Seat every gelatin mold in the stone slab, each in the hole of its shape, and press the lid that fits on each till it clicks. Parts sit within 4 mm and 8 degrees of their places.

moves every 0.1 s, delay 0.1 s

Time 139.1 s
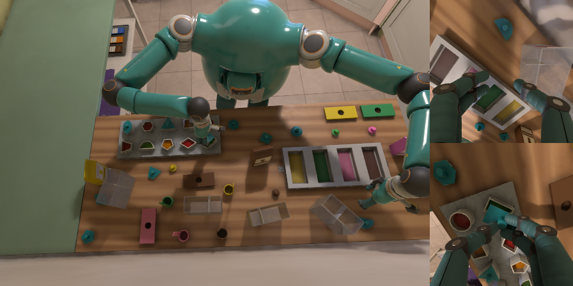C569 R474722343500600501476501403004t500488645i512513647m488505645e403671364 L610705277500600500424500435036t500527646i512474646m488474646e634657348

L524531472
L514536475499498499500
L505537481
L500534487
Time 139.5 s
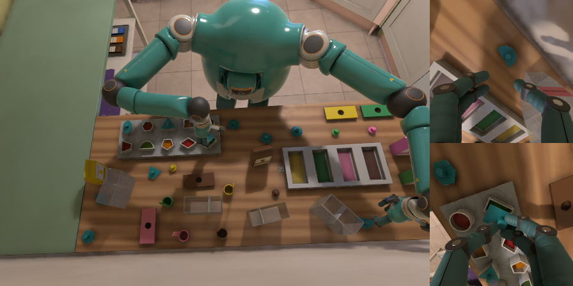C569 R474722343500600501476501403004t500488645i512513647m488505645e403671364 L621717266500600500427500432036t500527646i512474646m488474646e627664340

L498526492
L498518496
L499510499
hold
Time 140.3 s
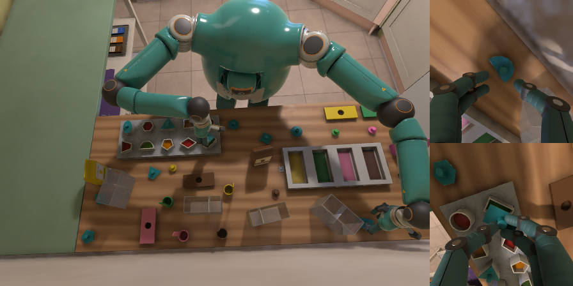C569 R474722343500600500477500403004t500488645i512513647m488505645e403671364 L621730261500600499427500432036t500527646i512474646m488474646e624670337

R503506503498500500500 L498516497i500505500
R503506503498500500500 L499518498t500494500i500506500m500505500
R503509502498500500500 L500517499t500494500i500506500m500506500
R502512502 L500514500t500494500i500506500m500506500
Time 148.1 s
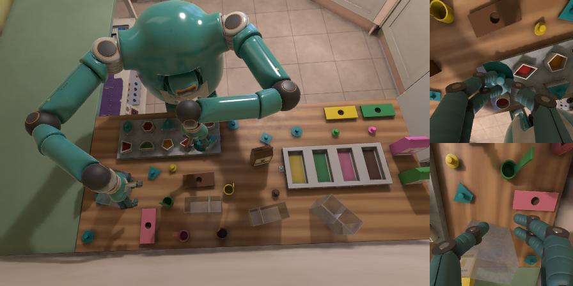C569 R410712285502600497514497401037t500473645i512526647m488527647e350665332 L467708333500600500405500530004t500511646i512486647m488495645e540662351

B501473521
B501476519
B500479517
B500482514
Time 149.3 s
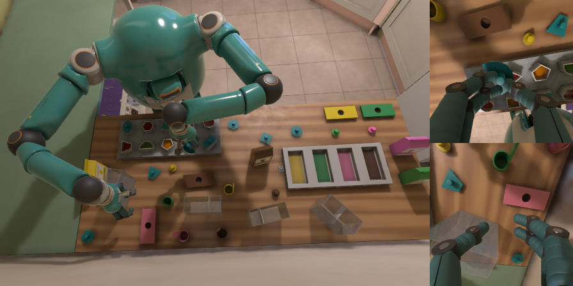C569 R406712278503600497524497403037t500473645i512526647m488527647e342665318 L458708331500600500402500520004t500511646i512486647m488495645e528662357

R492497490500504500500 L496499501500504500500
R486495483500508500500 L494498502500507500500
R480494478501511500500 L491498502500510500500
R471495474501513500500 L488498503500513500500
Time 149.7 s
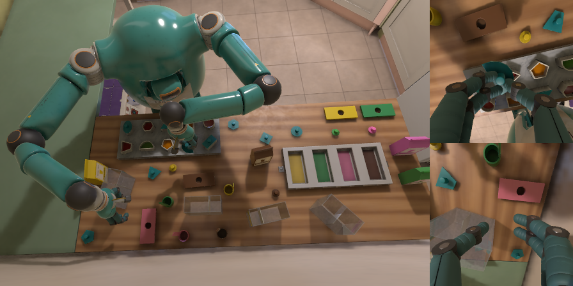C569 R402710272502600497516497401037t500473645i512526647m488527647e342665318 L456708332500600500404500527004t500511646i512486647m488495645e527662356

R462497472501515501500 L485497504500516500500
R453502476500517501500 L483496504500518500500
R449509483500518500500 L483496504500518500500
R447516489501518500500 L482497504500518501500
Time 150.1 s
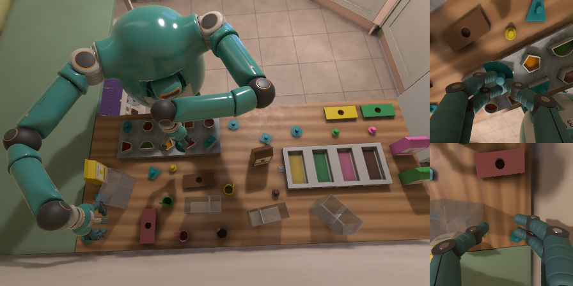C569 R385710261501600498493498400037t500473645i512526647m488527647e339664319 L450707333500600500413500549004t500511646i512486647m488495645e522662353

R448521491501517500500 L482497505500519501500
R452526490501517501500 L482497504500519500500e485494495
R457529488500517501500 L482498504500519500500e484486496
R467530489500514500500 L483499504500519500500e486488497
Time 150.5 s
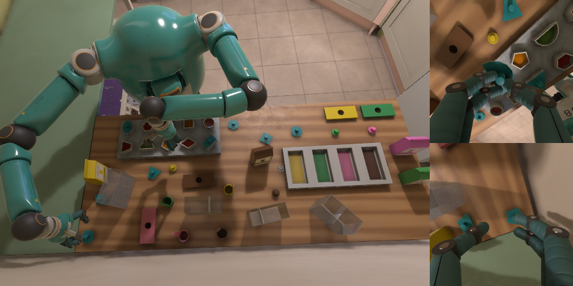C569 R364720256501600500467500406037t500473645i512526647m488527647e331666323 L442705335500600500430500572004t500511646i512486647m488495645e516661351

R476529491500510500500 L483499505500518501500
R488523494500505500500 L482499505500518501500
R495518497500502501500 L482500504500519500500
R499509499 L480500505500519500500
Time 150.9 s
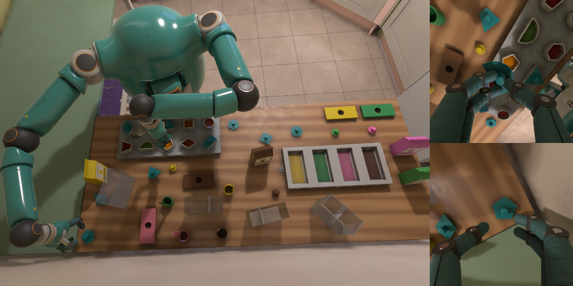C569 R355731253501600500455501410037t500473645i512526647m488527647e331671323 L434705337500600500453500588004t500511646i512486647m488495645e509658349

L479501505500518500500
L479503505500518500500
R500500500 L480505505500519500500
L482506505500519501500
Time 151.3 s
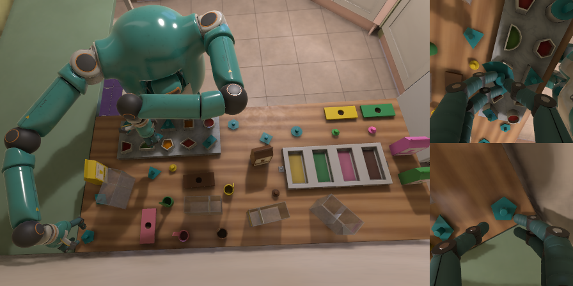C569 R355732253500600500455500411037t500473645i512526647m488527647e331672323 L425706339500600500479500598004t500511646i512486647m488495645e501659347

L483506504499519501500
L485507503499518500500
L486508503500518500500
L487509503500519500500
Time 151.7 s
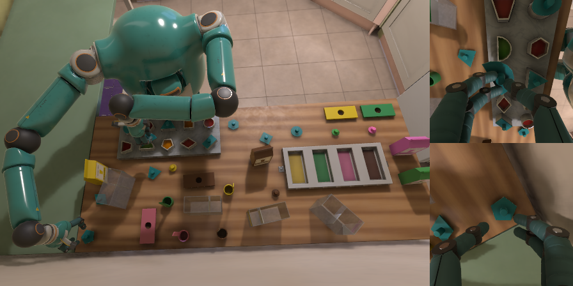C569 R355732252500600500455500411037t500473645i512526647m488527647e331672323 L418709340500600500507500600004t500511646i512486647m488495645e494660345

L488510503500519501500
L488511503500518501500
L489512503500517500500
L491513502500515500500
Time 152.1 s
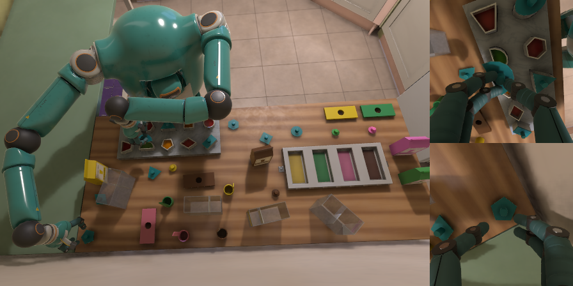C569 R355732252500600500455500411037t500473645i512526647m488527647e331672323 L413714341500600500534500594004t500511646i512486647m488495645e489663345

L493514502500512500500
L496514502500508500500
L497513501500505500500
L498508501
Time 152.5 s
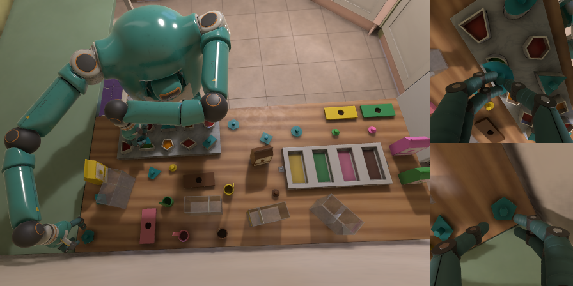C569 R355732252500600500455500411037t500473645i512526647m488527647e331672323 L410719342500600500549500587004t500511646i512486647m488495645e486666345

hold
hold
R501505498t500504500i500495500m500496500 L502505498499499502500
R501510496m500495500 L502511497498498503500
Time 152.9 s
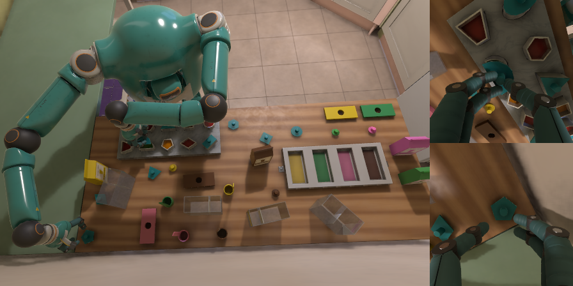C569 R355733252500600500455500411037t500473645i512526647m488527647e331672323 L410721342500600500550500587004t500511646i512486647m488495645e485668345

R501515496t500505500i500495500m500495500 L502514497499498502500
R501515497t500504500i500495500m500495500 L500514498499499501500
R500514499t500504500i500495500m500495500 L500513499
R500512500t500504500i500495500m500495500 L500510501
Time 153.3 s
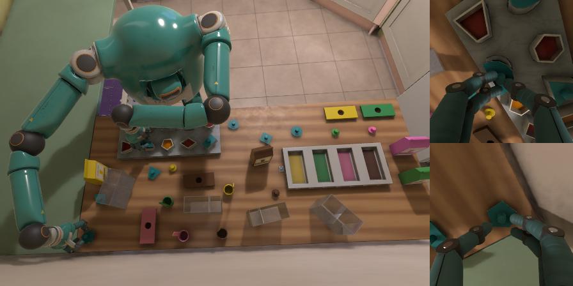C569 R355738251500600500455500411025t500478645i512520647m488521647e333675322 L411727341497600498548503588004t500511646i512486647m488495645e488671345

R500509500t500504500i500495500m500495500 L500508500
R501505500t500504500i500495500m500495500 L500508500
Rt500504500i500495500m500495500 L500509500
Rt500504500i500494500m500495500 L500509500
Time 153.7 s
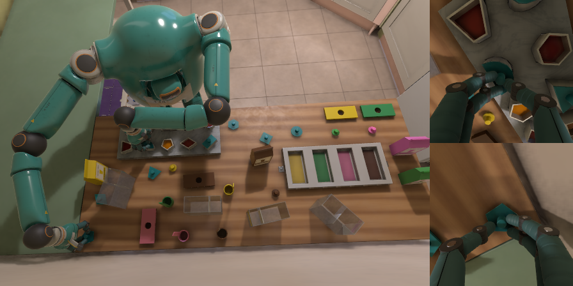C569 R355742251500600500455500411015t500483645i512515647m488515647e333677322 L411730341497600498548503588003t500511645i512487647m488495645e488673345

Rt500504500i500494500m500495500 L500512500
R499501499t500499500i500499500m500495500 L500514500
Rt500499500m500495500 Lt500495498i500507498
Rm500495500
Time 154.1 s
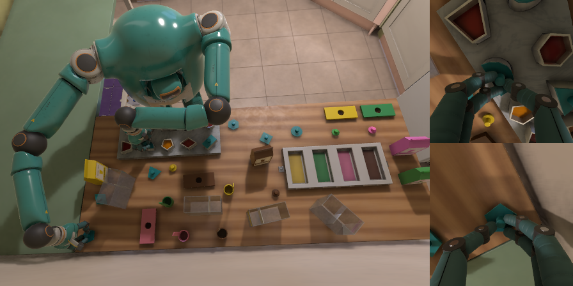C569 R355742251500600500455500411009t500484646i512512647m488510647e334677322 L411731341496600497548504588003t500510644i512486647m488495645e488674345

Rt500501500i500497499m500499500
Rt500505498i500495498m500498498
Rt500506498i500494498m500498498
Rt500506498
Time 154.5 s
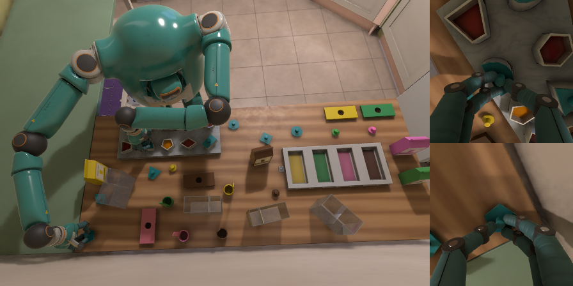C569 R355742251500600500455500411006t500485645i512511647m488506646e334677322 L411731341496600498548504588003t500511644i512486646m488495645e488674345

R500499498i500494498
hold
hold
hold
R499494499 L500506500t500498500i500504500
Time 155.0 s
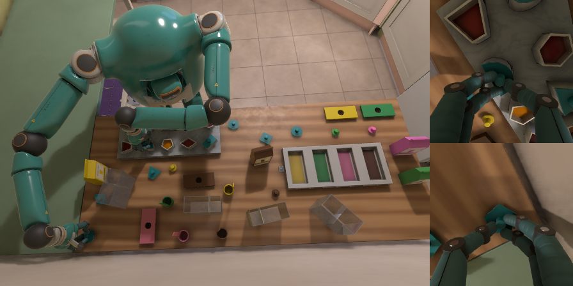C569 R355742251500600500455500411005t500486645i512511647m488505645e334677322 L411731341496600498548504588003t500511644i512486646m488495645e488674345

R500487499 L500501500t500500499i500501500
R502479499 L500499499t500502500i500499500m500498500
R506475502 L500498500t500503500i500497500m500497500
R516471505 L500498500t500503500i500496500m500495500
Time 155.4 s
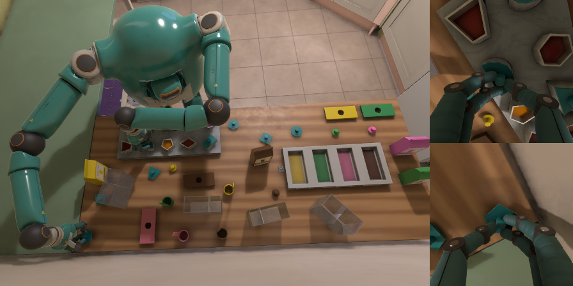C569 R355737251500600500455500411005t500486645i512511647m488505645e333675322 L410731341497600498548503588005t500512644i512485647m488495645e488674345

R526470508500501500500 L500498500t500508501i500492500m500487501
R537472511 Lt500513501i500489500m500482501
R544474512501501500500 L501499500i500492500m500484501
R550477513501502500500 L500495500
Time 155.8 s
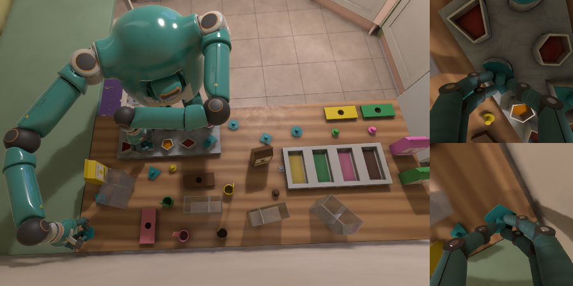C569 R366724254500600499454499411005t500486645i512511647m488505645e333669322 L411730341497600498548503588022t500520645i512478647m488484646e488673345

R552480513501503500500 L500489500
R551484517 L502483500t500502500
R549487522500502500500 L505478499m500499500
R545489529500503499500 L512476497
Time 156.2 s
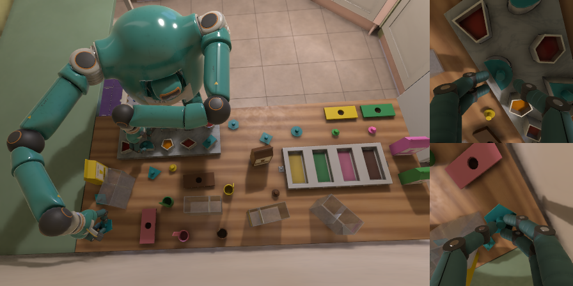C569 R387715261500600500452500412005t500486645i512511647m488505645e341666318 L411726341497600498548503588036t500527645i512474647m488474646e488671345

R541491535 L522477495
R536493539501502500500 L533480494
R532494541501502500500 L542483492
R525495538501502500500e501495500 L546487491
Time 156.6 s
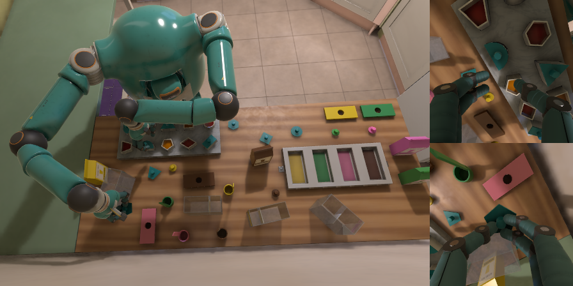C569 R405711276500600500449500414005t500486645i512511647m488505645e344665317 L420716339497600497548504588037t500528645i512474647m488474646e497665345

R519496532 L545491491
R513498523500501500500 L539495493
R509499515 L532497493500499499500
R505499507 L523498495
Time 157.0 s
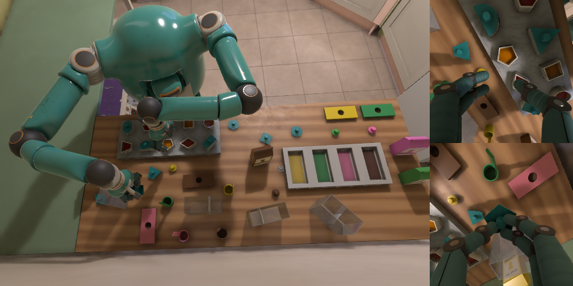C569 R413709290500600499447499415005t500486645i512511647m488505645e345664317 L439711336497600498548504588037t500528645i512474647m488474646e514664350

R502500502 L516499497
R500501500501500499500 L508500498
L502500499
hold
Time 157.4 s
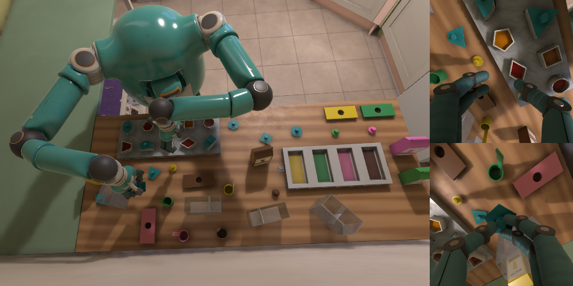C569 R415709292500600500447500415005t500486645i512511647m488505645e345664317 L446711335497600497547504588037t500528645i512474647m488474646e521664352

hold
R500500500
hold
R500501501 L500500500
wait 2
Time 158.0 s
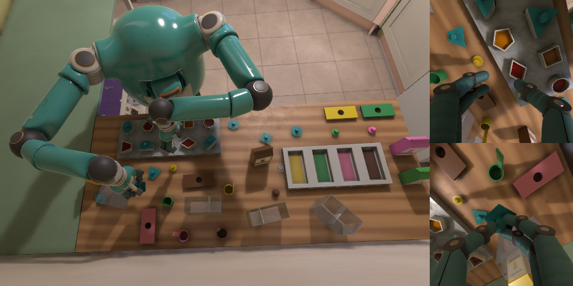C569 R414709292501600500447501415005t500486645i512511647m488505645e345664317 L446710335497600498547503588037t500528645i512474647m488474646e521664352

hold
B496501500
B485504500
R500499502 B471508500
L500498505500500500500 B457512499
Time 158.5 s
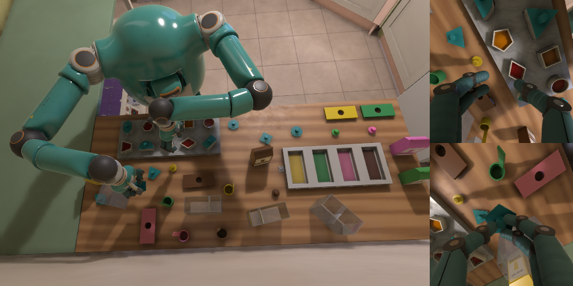C569 R414710295501600501447501415005t500486645i512511647m488505645e345664323 L446711338497600498547503588037t500528645i512474647m488474646e520664359

L500498505 B449515499
B446515499
B450514499
B458512499
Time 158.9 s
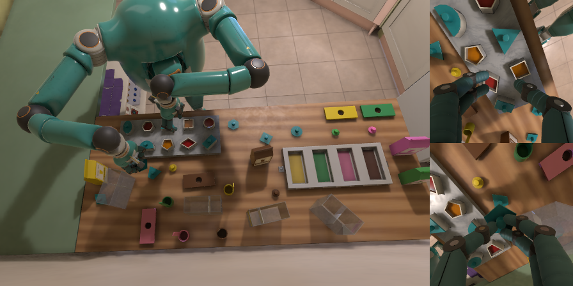C569 R414709316501600500447500415005t500486645i512511647m488505645e344664341 L445710359497600498547503588037t500528645i512474647m488474646e520664376

R500501498 B471508499
B487504500
hold
hold
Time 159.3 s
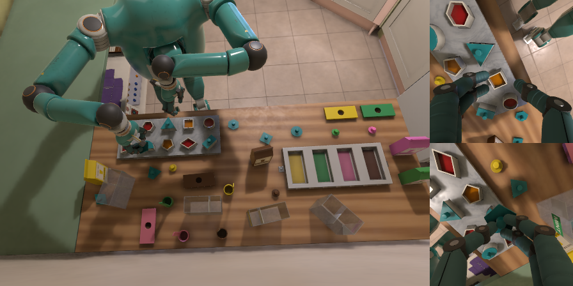C569 R413708331501600499446500416005t500486645i512511647m488505645e344664355 L445710374497600497547504588037t500528645i512474647m488474646e520664390

hold
hold
hold
hold
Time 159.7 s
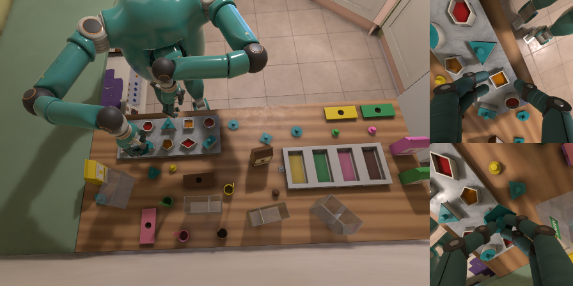C569 R413709329501600500446501416005t500486645i512511647m488505645e344664354 L445710372497600498547503588037t500528645i512474647m488474646e520664389

hold
hold
hold
R504501503500498500500 L505500500500499500500
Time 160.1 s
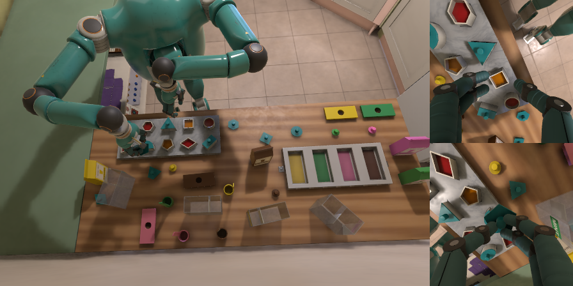C569 R414709329501600500446501416005t500486645i512511647m488505645e344664354 L445710372497600498547503588037t500528645i512474647m488474646e520664389

R509503505500497500500 L512501499500498500500
R515505509500494500500 L521502497500496500500
R521507513500492500500 L530503496500494499500
R527511517500490500500 L539504496501492499500
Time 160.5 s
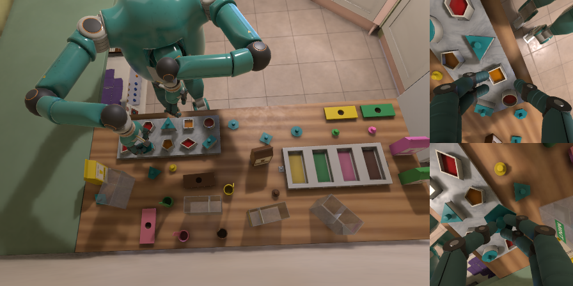C569 R417710332501600500451501413005t500486645i512511647m488505645e346665353 L450711371497600498544503590037t500528645i512474647m488474646e524665391

R529515518500490500500 L546505495501490499500
R526518515500491500500 L552507494501489499500
R520519512500493500500 L554508494501490499500
R512517507 L553510494500490499500
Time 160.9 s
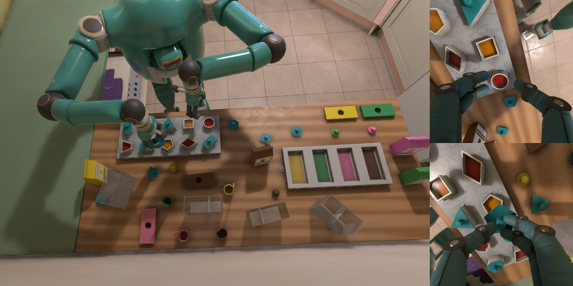C569 R428716339501600500464500407005t500486645i512511647m488505645e355668351 L469713370499600499531502595037t500528645i512474647m488474646e538666401

R505513503 L552513494500490499500
R501508501 L549518494501490499500
R500503500500499500500 L545523494501491499500
L536525495500493499500
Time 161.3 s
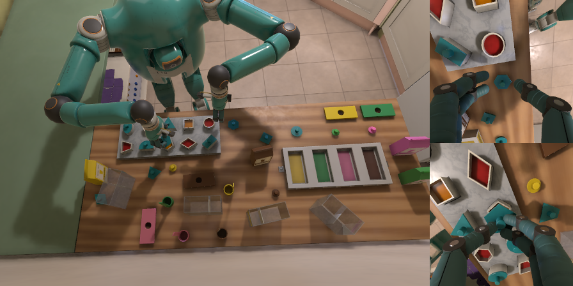C569 R431722341501600500466500406005t500486645i512511647m488505645e357671350 L492719368499600499517501599037t500528645i512474647m488474646e551668414

L525525497500496499500
L514521498500498500500
L506516499500499500500
L502508500
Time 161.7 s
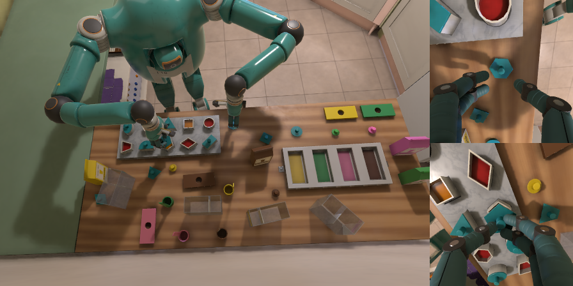C569 R431722341501600500467500405005t500486645i512511647m488505645e357671350 L503729366499600500510500600037t500528645i512474647m488474646e556672421

hold
Rt500503499i500493497 L499500500
hold
hold
